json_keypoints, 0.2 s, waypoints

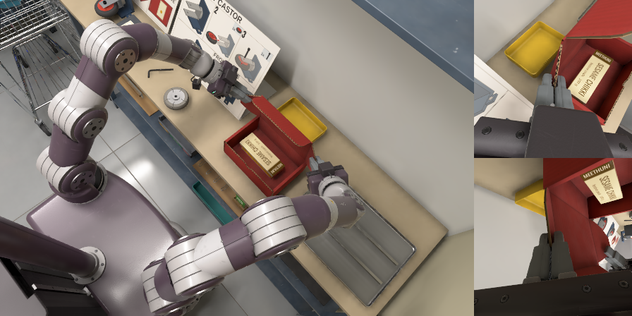R 556 -219 190, 49 61 -62, -83 55 -12, 6. L 571 67 188, 42 -68 -61, -89 -44 -11, 6. Base. Camera 104 -296 1073, 31 25 -92, 71 -71 5
{"right": {"points": [496.2, -291.5, 264.2, 566.4, -225.8, 191.2, 544.8, -211.5, 188.0]}, "left": {"points": [520.8, 147.9, 261.5, 559.0, 61.1, 186.8, 582.2, 72.6, 189.8]}, "base": [0.0, 0.0, 0.000]}

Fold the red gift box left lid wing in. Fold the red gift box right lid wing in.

{"right": {"points": [475.9, -272.9, 261.6, 557.2, -218.9, 190.6, 540.1, -202.0, 188.1]}, "left": {"points": [498.6, 131.7, 259.5, 553.1, 53.1, 186.2, 572.0, 67.6, 188.6]}}
